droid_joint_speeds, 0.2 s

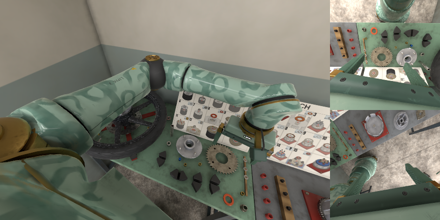R joints 21 128 -19 114 151 -91 35, 314 -476 382, 1 0 -100, 0 -100 0, 110. L joints 92 9 -89 95 -129 110 -129, 411 -27 232, 0 0 -100, 0 100 0, 110. Torso joints 376. Base. Head 35 45. Camera 120 46 615, 58 41 -71, 57 -82 0

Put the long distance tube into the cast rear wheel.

[0.14, 0.15, 0.03, -0.07, 0.25, -0.18, -0.04, 0.00, 0.05, 0.00, 0.03, 0.07, -0.02, 0.05, 0.04, 0.00, -0.076, 0.000, 0.000, 0.00, 0.00, 0.00]
